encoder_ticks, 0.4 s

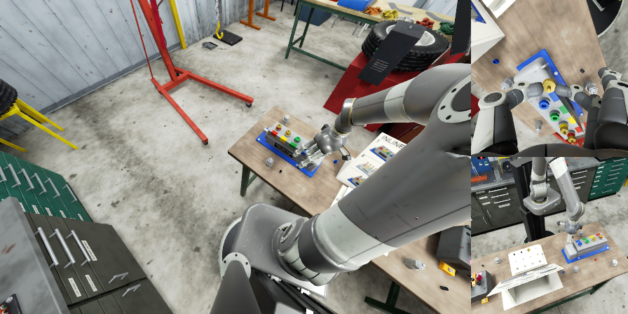R joints 19 14 14 125 -19 48 -139, 479 -52 177, 0 -1 -100, -57 82 -1, 19, tips 0 -23 158, 30 98 175, 0 19 160, -30 98 174. Torso joints 818. Base. Camera 1 180 819, 46 17 -87, 35 -94 0
2264,2207,2202,3466,1837,2599,467,19,0,-23,158,30,98,175,0,19,160,-30,98,174,818,0,0,2048

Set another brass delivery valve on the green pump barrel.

2185,2283,2237,3336,1784,2666,489,4,0,-20,156,30,102,173,0,15,157,-30,102,172,818,0,0,2048
